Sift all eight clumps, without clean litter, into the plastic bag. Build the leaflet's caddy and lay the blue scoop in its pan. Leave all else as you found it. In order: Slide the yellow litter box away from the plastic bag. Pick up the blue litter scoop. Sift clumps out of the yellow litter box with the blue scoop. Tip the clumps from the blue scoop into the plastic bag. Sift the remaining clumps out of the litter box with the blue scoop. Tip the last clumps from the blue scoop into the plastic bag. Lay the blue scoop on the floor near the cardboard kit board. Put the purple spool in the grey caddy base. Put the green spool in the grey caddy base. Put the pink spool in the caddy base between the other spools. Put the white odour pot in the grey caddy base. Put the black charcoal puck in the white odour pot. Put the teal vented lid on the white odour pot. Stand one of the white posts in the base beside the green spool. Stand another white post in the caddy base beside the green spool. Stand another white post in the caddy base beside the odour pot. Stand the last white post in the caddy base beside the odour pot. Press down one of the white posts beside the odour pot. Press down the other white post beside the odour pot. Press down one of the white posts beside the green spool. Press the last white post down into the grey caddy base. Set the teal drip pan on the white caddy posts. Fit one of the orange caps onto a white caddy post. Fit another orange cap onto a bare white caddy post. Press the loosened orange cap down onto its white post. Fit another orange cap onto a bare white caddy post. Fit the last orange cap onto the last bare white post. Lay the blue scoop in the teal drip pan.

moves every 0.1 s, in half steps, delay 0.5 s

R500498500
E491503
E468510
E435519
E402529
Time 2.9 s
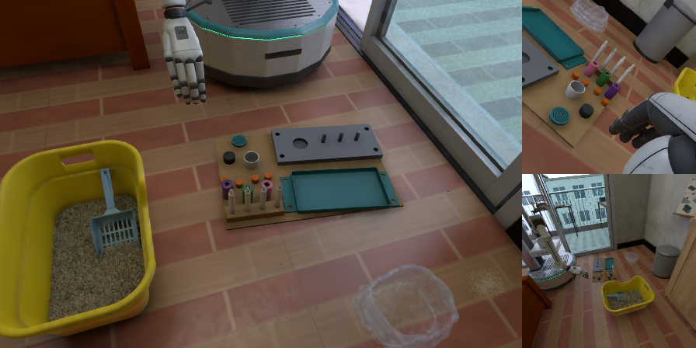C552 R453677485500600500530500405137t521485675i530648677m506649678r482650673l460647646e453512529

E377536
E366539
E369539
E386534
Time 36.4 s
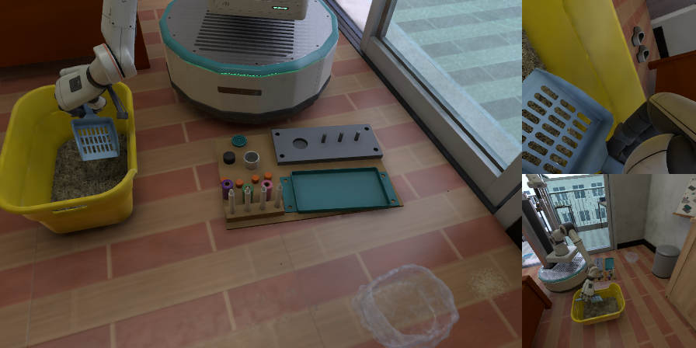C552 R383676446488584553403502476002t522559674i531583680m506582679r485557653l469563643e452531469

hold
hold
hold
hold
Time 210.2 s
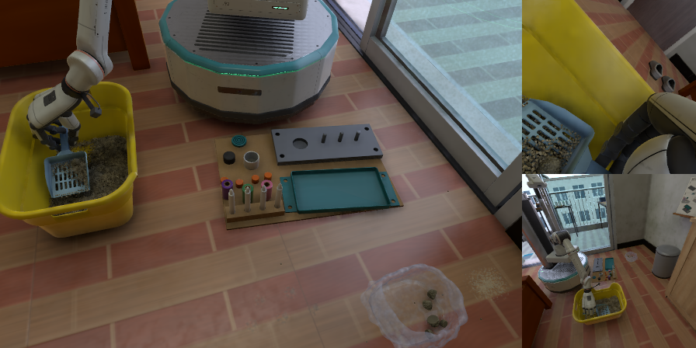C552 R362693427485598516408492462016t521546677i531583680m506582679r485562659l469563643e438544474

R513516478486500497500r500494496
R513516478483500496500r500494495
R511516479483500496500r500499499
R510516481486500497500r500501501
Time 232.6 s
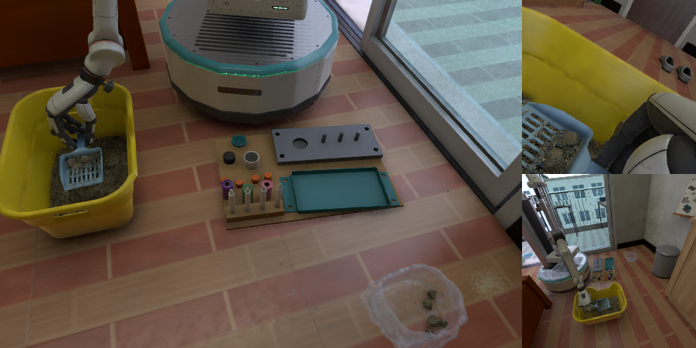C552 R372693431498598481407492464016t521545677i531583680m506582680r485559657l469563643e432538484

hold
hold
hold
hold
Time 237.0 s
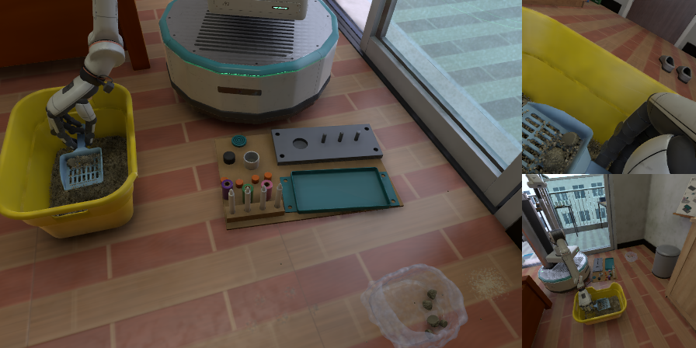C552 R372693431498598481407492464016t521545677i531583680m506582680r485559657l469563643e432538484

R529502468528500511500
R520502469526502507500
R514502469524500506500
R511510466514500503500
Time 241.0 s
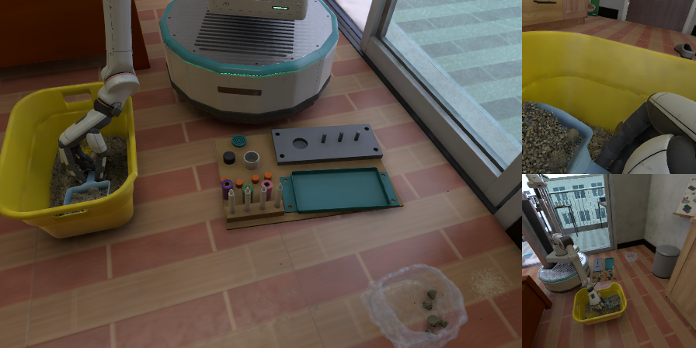C552 R384703406506590457404493472016t520546677i531583680m506583680r485560658l469563643e436553473

hold
hold
hold
hold
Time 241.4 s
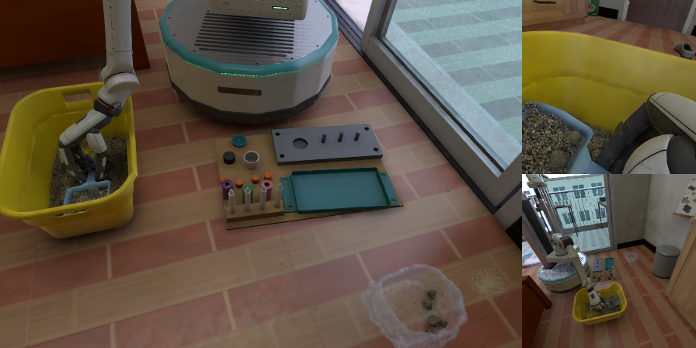C552 R384703406506590457404493472016t520546677i531583680m506583680r485560658l469563643e436553473

hold
hold
hold
hold
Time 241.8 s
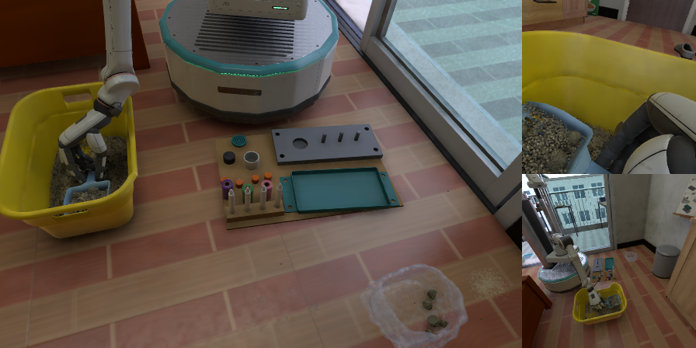C552 R384703406506590457404493471016t520546677i531583680m506583680r485560658l469563643e436553473

hold
R500488504505500502500
R496482506508500505500
R472484493507500506500
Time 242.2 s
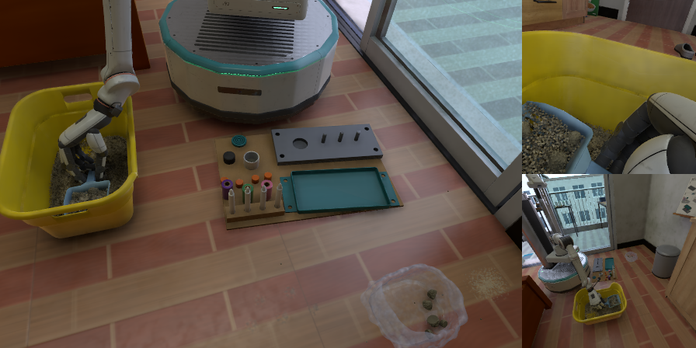C552 R384703406506590457404493471016t520546677i531583680m506583680r485560658l469563643e436553473

R457494488503502503500
R503488501504502500500
R555484516509500501500
R506482500510500505500
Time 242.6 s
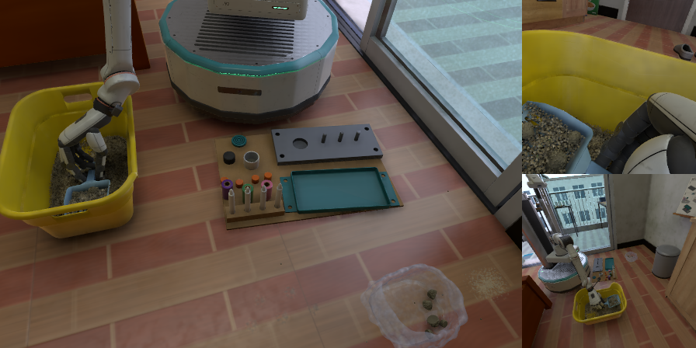C552 R383701407505591460405492471016t520546677i531583680m506583680r485560658l469563643e437551473

R439484480511502507500r500499498
R489474493518500504500r500497497
R570466514524498502500r500496496
R515466499521496511500
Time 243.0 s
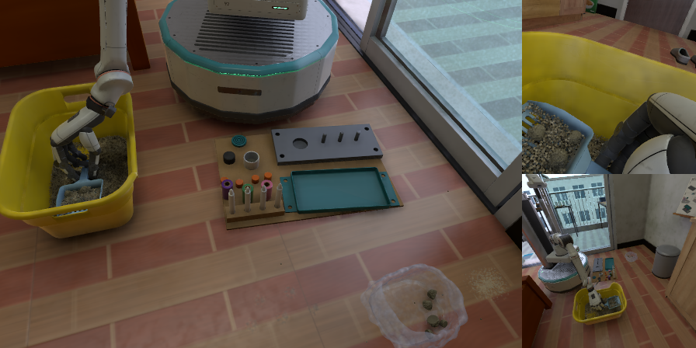C552 R382700407504593463404493472016t520546677i531583680m506583680r485561658l469563643e436550473

R429474475517496517500r501500500
R484482491513498506500r500501501
R580488519510502492500r500501502
R524494506504502499500
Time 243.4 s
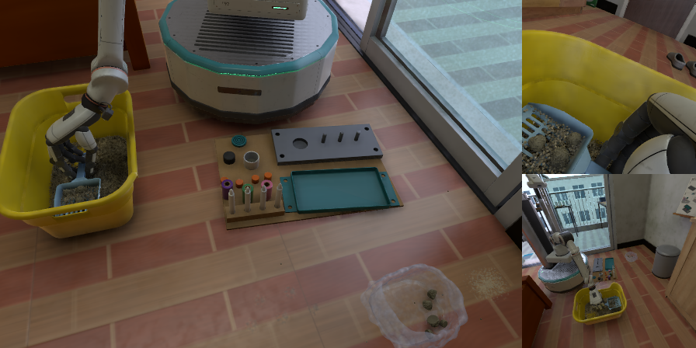C552 R385695407500597476405493471016t521546677i531583680m506583680r484558656l468563643e443542471

R430498479500502504500
R482500498501500497500
R574494521502500493500
R522496507500500500500
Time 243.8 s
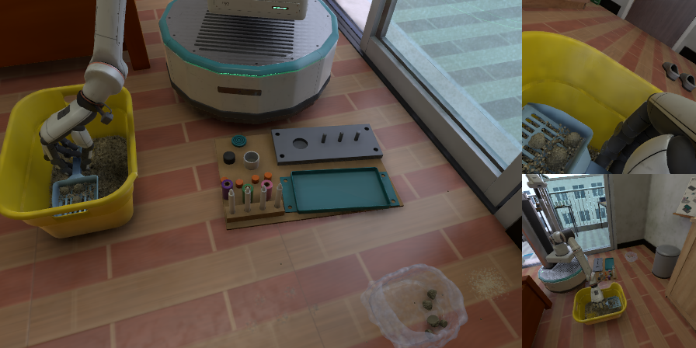C552 R385691407497599486405493469016t521546677i531583680m506583680r485559656l468563643e446539469

R428500480498500507500
R482500496499500498500
R574494521504500492500
R521494505502502499500
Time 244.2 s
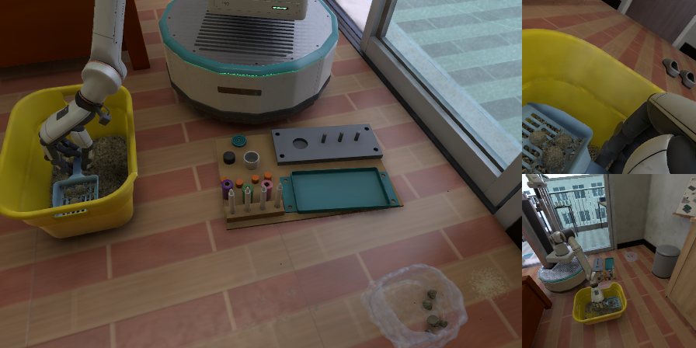C552 R382691406498599487405494469016t520546677i531583680m506583680r485559657l468563643e444542470

R430496479500502504500
R478488493509500501500
R573474513518498502500
R526468495518498513500
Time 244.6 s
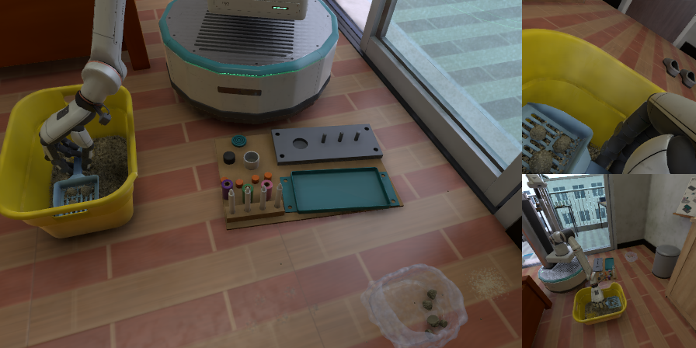C552 R385691407498599488405495469016t521546677i531583680m506583680r485559657l468563643e446539469

R441476473516498520500
R483484489513500506500
R568490517510500492500
R518492504503500497500
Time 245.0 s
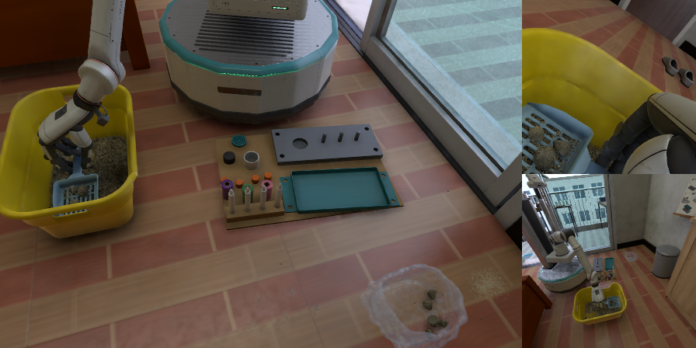C552 R382689406497600492405495469016t521546677i531583680m506583680r485559657l468563643e445541470

R434500482500500504500
R482502498500500500500
R569496519502500493500
R518494504500500500500
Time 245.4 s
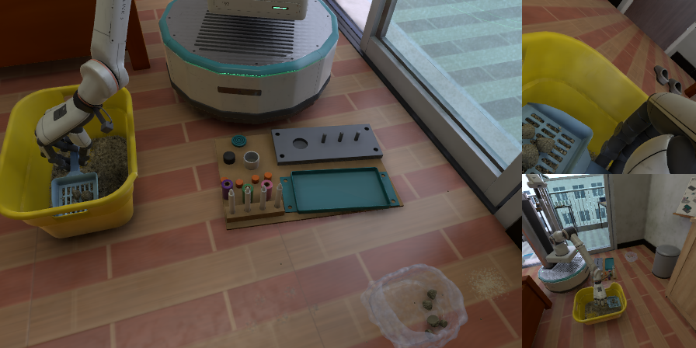C552 R385685405492600503406493468016t521546677i531583680m506583680r485559657l468563643e451537467

R434500482498500507500
R482502498498500501500
R570496521500500496500
R521496505498500505500
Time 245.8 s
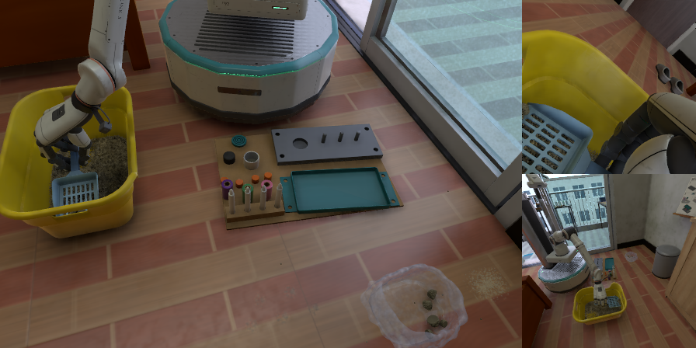C552 R383685405492600503406494468016t521546677i531583680m506582680r485559657l468563643e449539467

R432502483494498513500
R451506495492496512500
R522506513489494506500
R542522516481500490500
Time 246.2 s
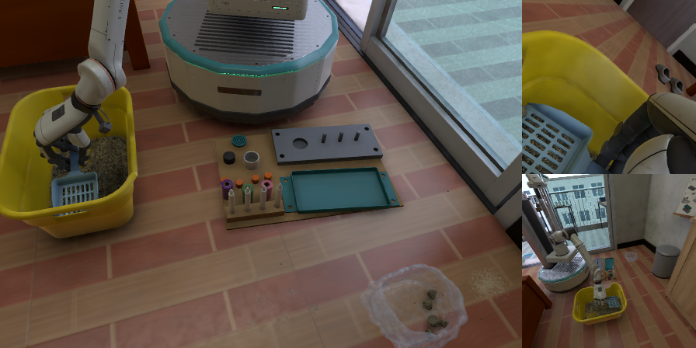C552 R385685405492600503406494468016t521546677i531583680m506583680r485559657l468563643e452537467

R523538515472510472500
R511548517470516460500
R496540512473510474500
R481526505478498500500
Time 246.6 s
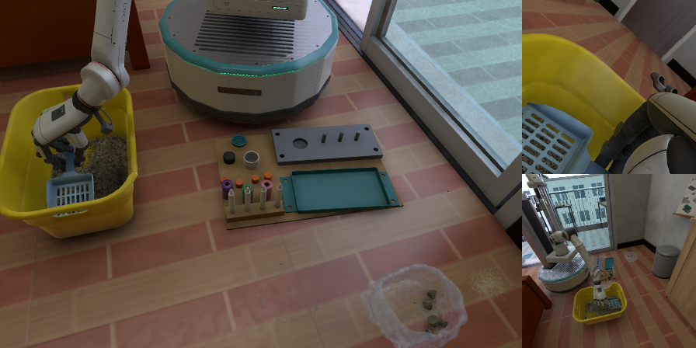C552 R378686404485599499407486466016t521546677i531583680m506583680r485559657l468563643e448541467

R491520505480492510500
R521518509482494503500
R502520506480498499500
R452520492480502499500
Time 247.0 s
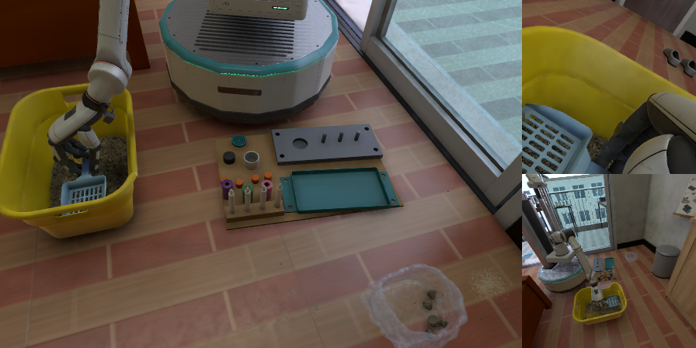C552 R383695406504598479403499474016t520546677i531583680m506583680r485559657l468563643e443543470

R469514497486502497500
R542504516494498496500
R539498513
R462498489499502503500
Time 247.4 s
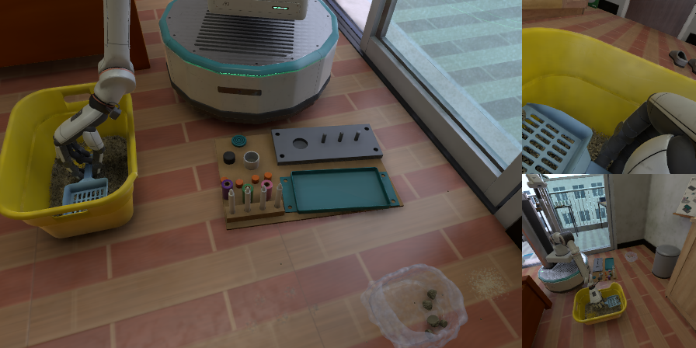C552 R384699407502595468405493471016t520546677i531583680m506583680r485559657l468563643e440546471

R441492484503502503500
R493482505509498501500
R527480515509498501500
R518490508
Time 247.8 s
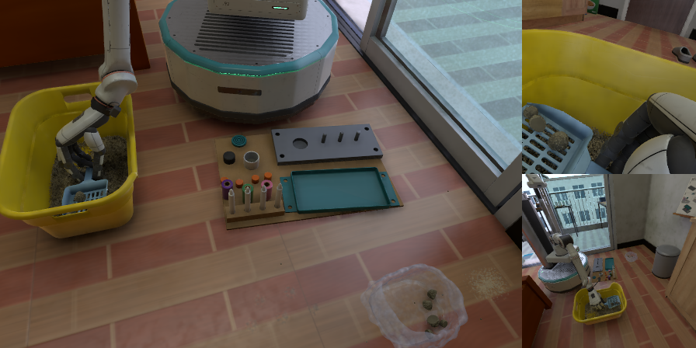C552 R385702407505592461405493471016t520545677i531583680m506583680r485559657l468563643e437551473

R505498502
hold
R500496500
R499492498503500501500
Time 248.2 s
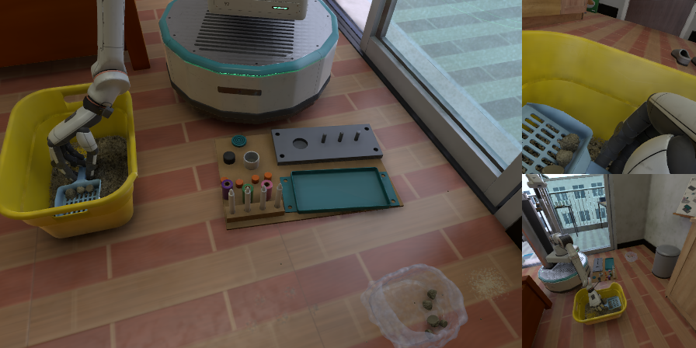C552 R379700407504593465405492470016t520546677i531583680m506583680r485559657l468563643e436551474

R501488497507500502500
R505484496510500505500
R504482494512500504500
R504480494514500503500
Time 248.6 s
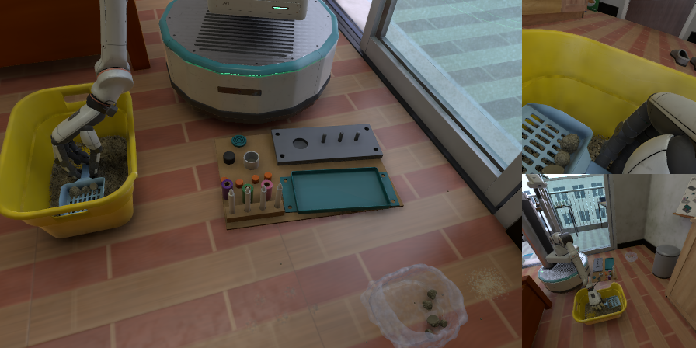C552 R381699407503594466405493471016t520546677i531583680m506583680r485559657l468563643e437549473

R506480493512500504500
R507482491510500505500
R507488489510500503500
R508492482
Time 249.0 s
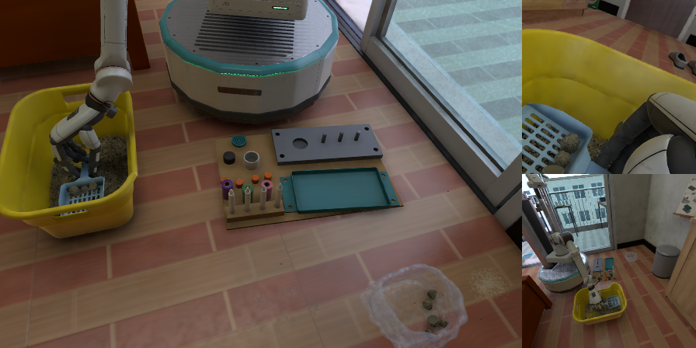C552 R381697407501596471405492470016t520546677i531583680m506583680r485559657l468563643e439547472

R509494478
R509496473
R509496473
R508498476
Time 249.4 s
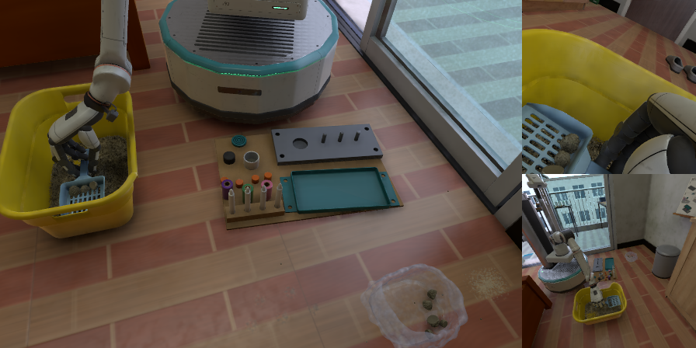C552 R382694406499598479405492470016t520546677i531583680m506583680r485559657l468563643e443543470

R507498478
R505498485
hold
hold
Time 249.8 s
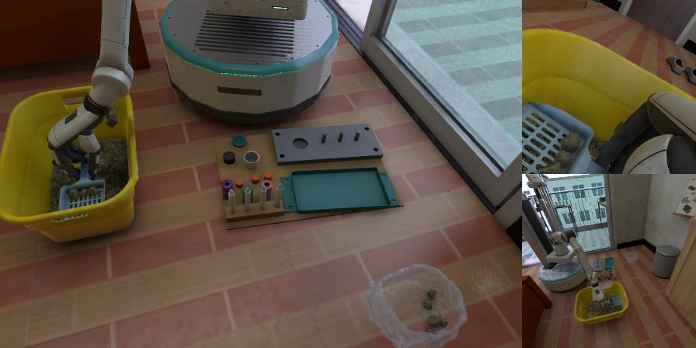C552 R384694401499598481405493470016t520546677i531583680m506583680r485559657l468563643e445544468

R502496493
R507496480
R514496463
R518498451
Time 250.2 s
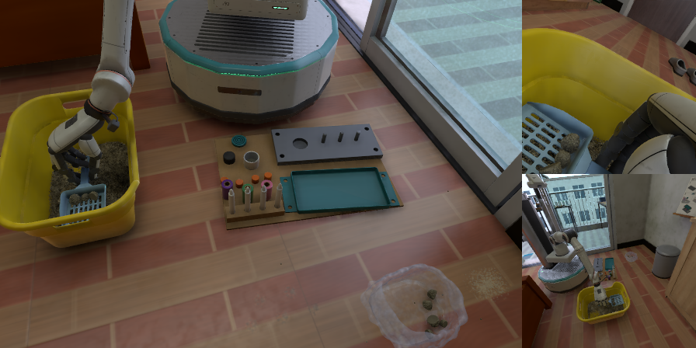C552 R385694398499598481405493470016t520546677i531583680m506583680r485559657l468563643e446544467

R520498445500500500500
R521496443
R521496441
R521496441
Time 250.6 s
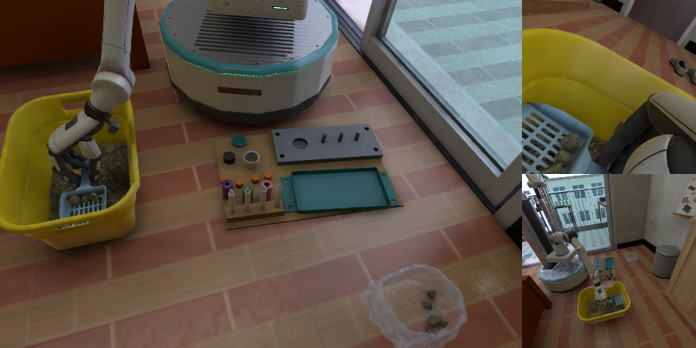C552 R386694395499598481405493470016t520546677i531583680m506583680r485559657l468563643e448545466

R521498443
R519496442
R519496442
R519496442
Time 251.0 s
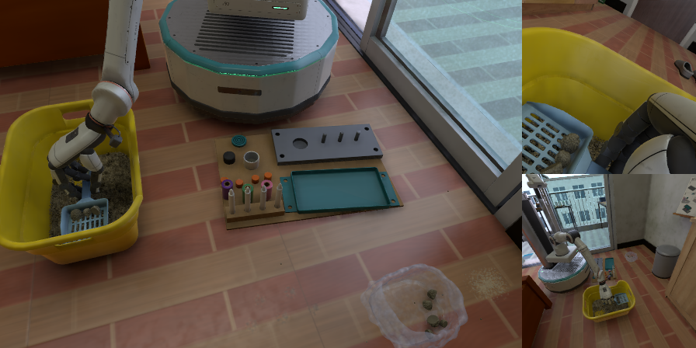C552 R391694384499598481405493470016t520546677i531583680m506583680r485559657l468563643e452550462

R521496443
R521496443
R521496441
R519498444
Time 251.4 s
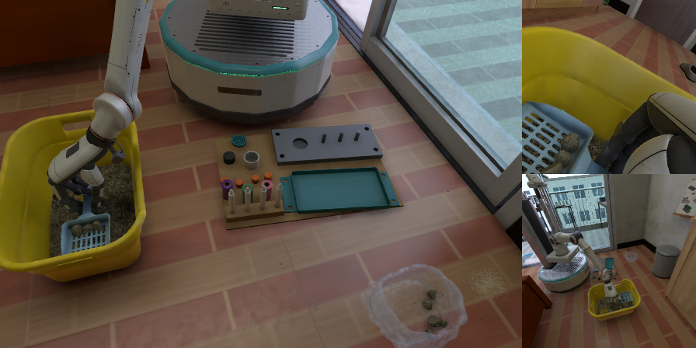C552 R395694372499598482405493470016t520546677i531583680m506583680r485559657l468563643e456555458

R521496441
R521496441
R521496441
R518498451
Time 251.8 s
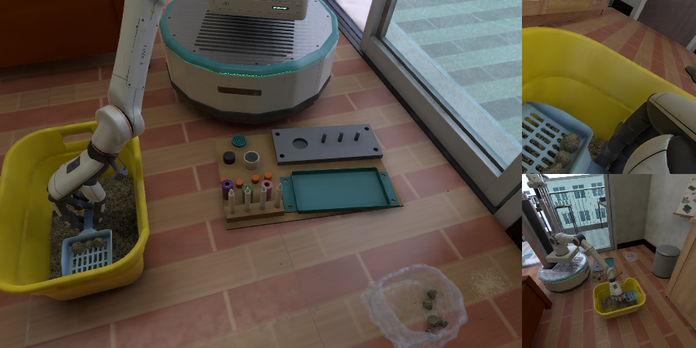C552 R398694362499598482405493470016t520546677i531583680m506583680r485559657l468563643e459560456

R515498460
R509496473
hold
hold
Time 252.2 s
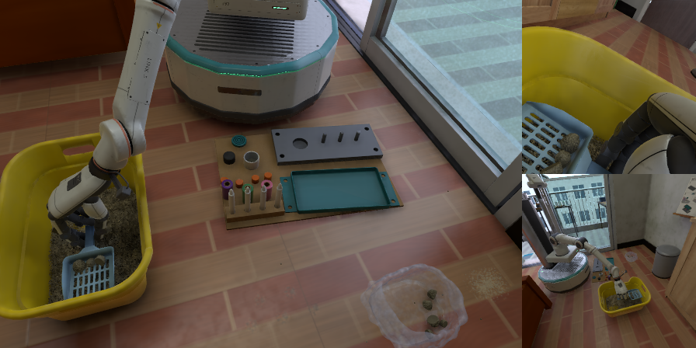C552 R403694350499598482405493469016t520546677i531583680m506583680r485559657l468563643e463570454

hold
R499478503
R499458509497500499500
R497434516496500500500
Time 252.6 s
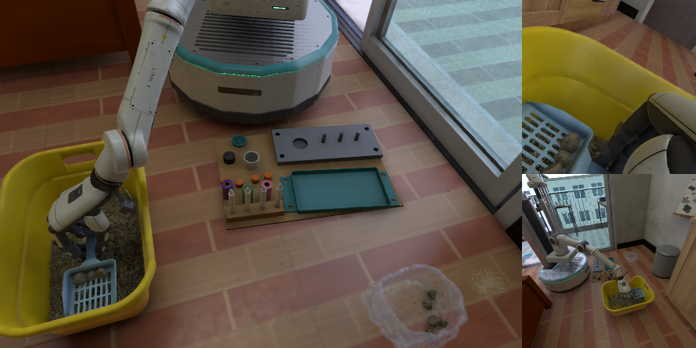C552 R405694343499598482405493469016t520546677i531583680m506583680r485559657l468563643e467580453

R496418525493500498500
R497404527493500498500
R500404528495500498500
R512406526495498498500
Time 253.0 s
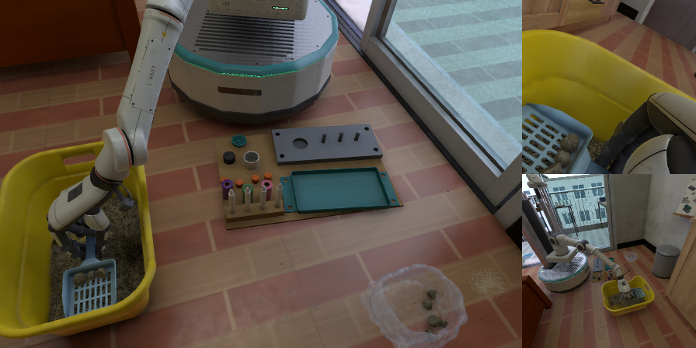C552 R405690344499598480405493469016t520546677i531583680m506583680r485559657l468563643e466574453

R527414522495496498500
R554442514497494499500
R579474507499492498500
R592494502501490497500
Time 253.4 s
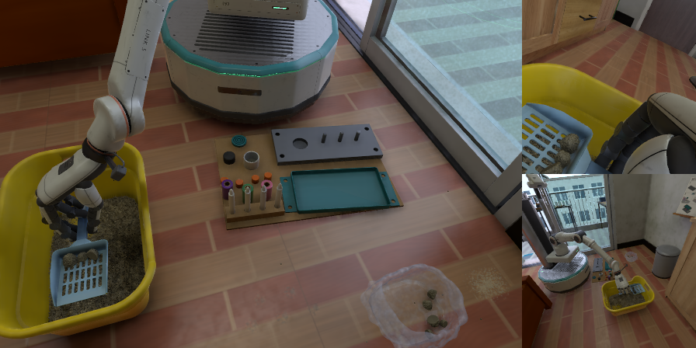C552 R405671348500597475405492470016t520546677i531583680m506583680r485559657l468563643e465549455

R597498496500490500500
R595502497500490500500
R595504496501490497500
R597502496501490497500
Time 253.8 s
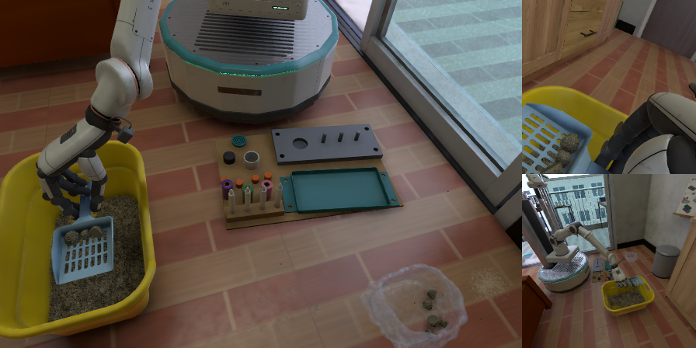C552 R414659351501596472406492467016t520546677i531583680m506583680r485559657l468563643e468535459

R594500495500490500500
R595502496500490500500
R596502494499490498500
R596502494499490498500
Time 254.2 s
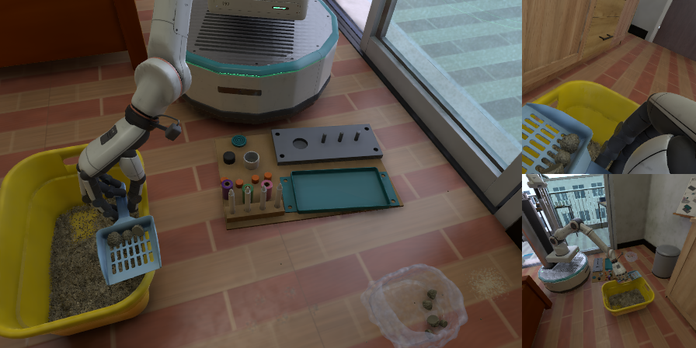C552 R434659350503596472409492460016t520546677i531583680m506583680r485559657l468563643e477530459

R594500495499490498500
R592500495499490498500
R595500492499490498500
R597502491500490500500
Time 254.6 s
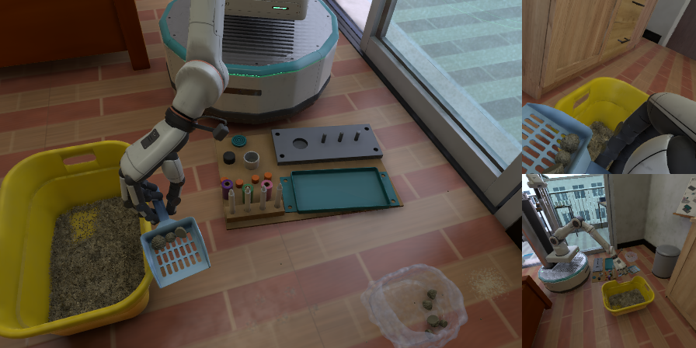C552 R456660349505596472412492454016t520546677i531583680m506583680r485559657l468563643e486528458

R593502493500490500500
R594502495499490498500
R592502493499490498500
R592506493499490498500
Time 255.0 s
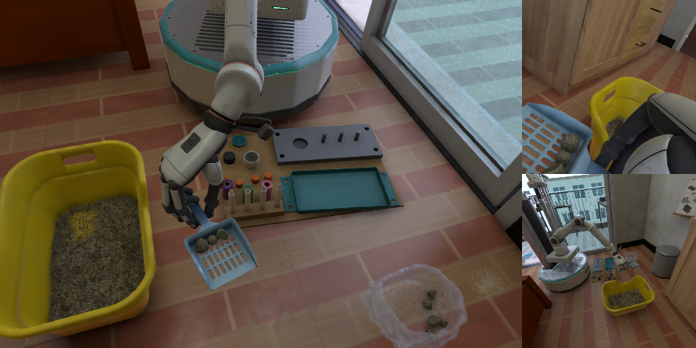C552 R479660347508596472416492447016t520546677i531583680m506583680r485559657l468563643e498527458

R589508492499490498500
R587510493499490498500
R585512494499492498500
R583516493499492498500
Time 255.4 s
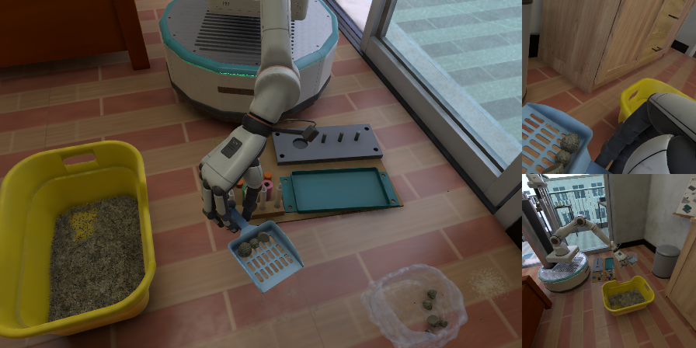C552 R497661346510596473419492442016t520546677i531583680m506583680r485559657l468563643e505528457

R580516491499492498500
R581518493499490498500
R579518494500492500500
R576520493500492500500
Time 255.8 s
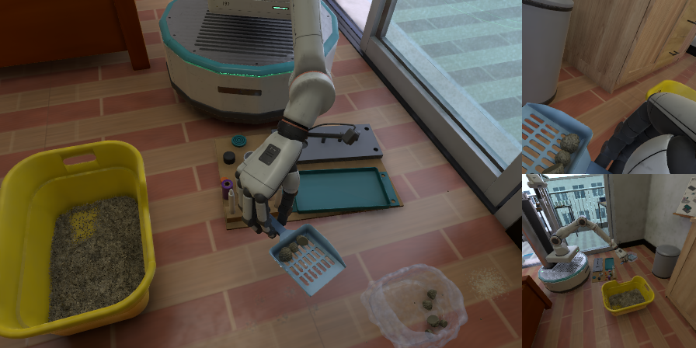C552 R517664344512596474423492436016t520546677i531583680m506583680r485559657l468563643e514532457

R574522493499492498500
R573522494497492499500
R576522493497492499500
R576522491499492498500
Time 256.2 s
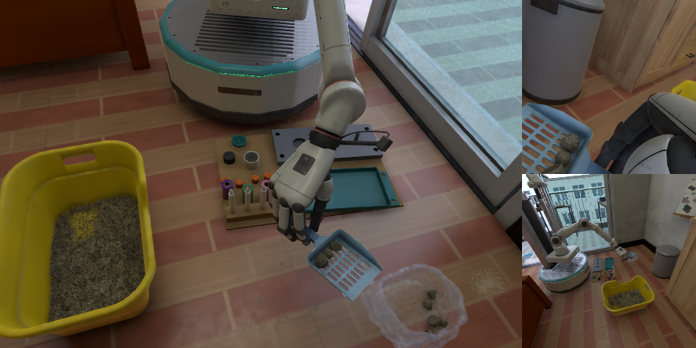C552 R537669343514596475428492431016t520546677i531583680m506583680r485559657l468563643e525540457

R570522493499494498500
R557518493497494499500
R544512496
R518502497499498498500
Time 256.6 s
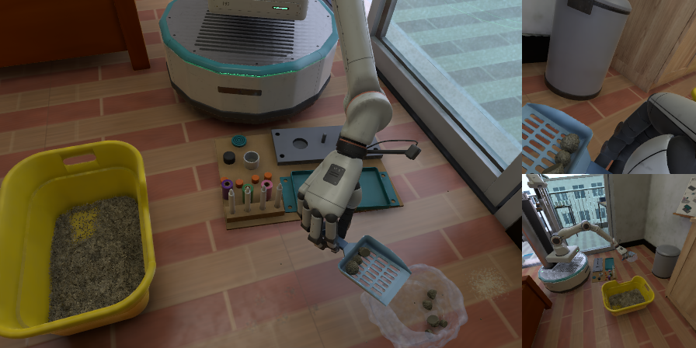C552 R554674341515596475432492427016t520546677i531583680m506583680r485559657l468563643e532550457

hold
hold
hold
R498498494500496504500
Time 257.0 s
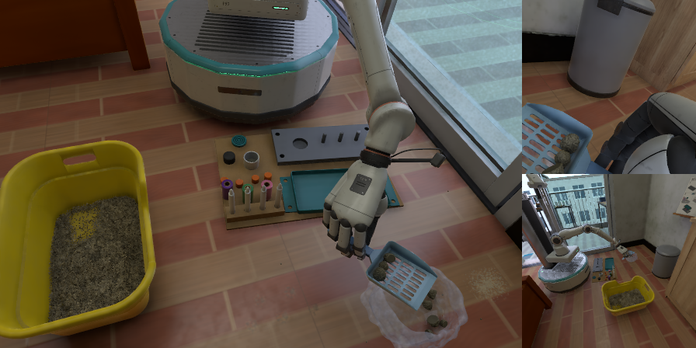C552 R566678340516596476435492425016t520546677i531583680m506583680r485559657l468563643e536558457

R495498487502490510500
R492500479503486518500
R491500476502482523500
R495500474500480523500
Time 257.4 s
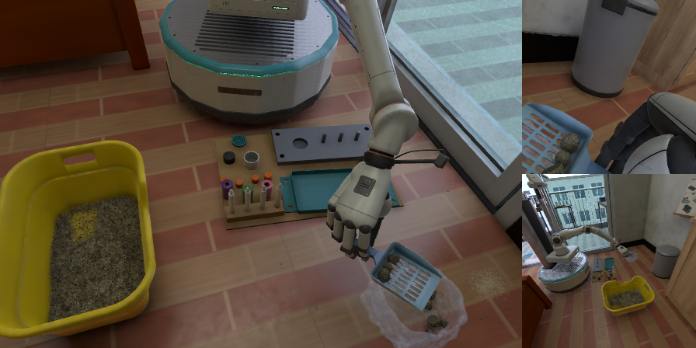C552 R567679340517596476435492424016t520546677i531583680m506583680r485559657l468563643e537560458

R493496471498480522500
R495490470495478521500
R493484469494478519500
R495482470494478517500
